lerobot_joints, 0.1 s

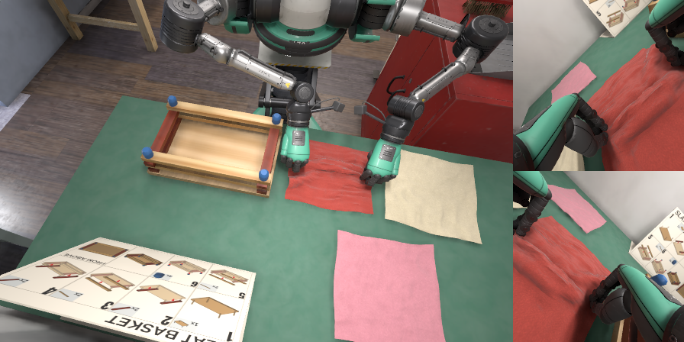R joints 125 21 -113 109 59 -68 95, 545 21 815, 5 -1 -100, 100 5 5, 0, tips 15 35 123, 23 44 123, 6 42 123, -10 42 57, -22 42 51. L joints 109 70 -99 118 61 -52 44, 566 219 816, 6 -1 -100, -96 26 -6, 0, tips 16 -29 123, 23 -43 123, 5 -42 123, -10 -43 56, -22 -42 51. Torso joints 132. Base. Camera 950 -67 1511, -48 -4 -88, -10 100 1
{"right_j1.pos": 124.8, "right_j2.pos": 20.8, "right_j3.pos": -113.3, "right_j4.pos": 108.6, "right_j5.pos": 59.3, "right_j6.pos": -68.1, "right_j7.pos": 95.1, "right_grip.pos": 0, "right_thumb_x.pos": 15.4, "right_thumb_y.pos": 35.1, "right_thumb_z.pos": 123.0, "right_index_x.pos": 23.0, "right_index_y.pos": 43.7, "right_index_z.pos": 123.4, "right_middle_x.pos": 5.9, "right_middle_y.pos": 42.3, "right_middle_z.pos": 122.8, "right_ring_x.pos": -10.3, "right_ring_y.pos": 41.7, "right_ring_z.pos": 56.8, "right_little_x.pos": -21.8, "right_little_y.pos": 41.6, "right_little_z.pos": 51.4, "left_j1.pos": 109.4, "left_j2.pos": 69.7, "left_j3.pos": -99.0, "left_j4.pos": 117.8, "left_j5.pos": 61.0, "left_j6.pos": -52.2, "left_j7.pos": 43.8, "left_grip.pos": 0, "left_thumb_x.pos": 16.1, "left_thumb_y.pos": -28.9, "left_thumb_z.pos": 123.1, "left_index_x.pos": 22.6, "left_index_y.pos": -42.9, "left_index_z.pos": 123.1, "left_middle_x.pos": 4.9, "left_middle_y.pos": -42.0, "left_middle_z.pos": 122.6, "left_ring_x.pos": -9.7, "left_ring_y.pos": -43.1, "left_ring_z.pos": 55.8, "left_little_x.pos": -22.0, "left_little_y.pos": -41.6, "left_little_z.pos": 50.9, "t1.pos": 132.4, "forward.pos": 0.0, "left.pos": 0.0, "turn_left.pos": 0.0}

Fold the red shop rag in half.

{"right_j1.pos": 124.7, "right_j2.pos": 20.8, "right_j3.pos": -113.4, "right_j4.pos": 108.5, "right_j5.pos": 59.2, "right_j6.pos": -68.0, "right_j7.pos": 95.1, "right_grip.pos": 0, "right_thumb_x.pos": 15.4, "right_thumb_y.pos": 40.1, "right_thumb_z.pos": 123.5, "right_index_x.pos": 23.4, "right_index_y.pos": 50.2, "right_index_z.pos": 124.9, "right_middle_x.pos": 6.4, "right_middle_y.pos": 50.3, "right_middle_z.pos": 124.3, "right_ring_x.pos": -10.3, "right_ring_y.pos": 41.1, "right_ring_z.pos": 60.3, "right_little_x.pos": -21.3, "right_little_y.pos": 40.6, "right_little_z.pos": 54.4, "left_j1.pos": 109.2, "left_j2.pos": 69.6, "left_j3.pos": -99.2, "left_j4.pos": 117.6, "left_j5.pos": 60.8, "left_j6.pos": -51.9, "left_j7.pos": 43.8, "left_grip.pos": 0, "left_thumb_x.pos": 15.6, "left_thumb_y.pos": -37.9, "left_thumb_z.pos": 123.6, "left_index_x.pos": 23.5, "left_index_y.pos": -49.8, "left_index_z.pos": 124.5, "left_middle_x.pos": 5.9, "left_middle_y.pos": -50.0, "left_middle_z.pos": 124.1, "left_ring_x.pos": -9.8, "left_ring_y.pos": -41.6, "left_ring_z.pos": 59.9, "left_little_x.pos": -21.4, "left_little_y.pos": -40.1, "left_little_z.pos": 54.5, "t1.pos": 132.2, "forward.pos": 0.0, "left.pos": 0.0, "turn_left.pos": 0.0}
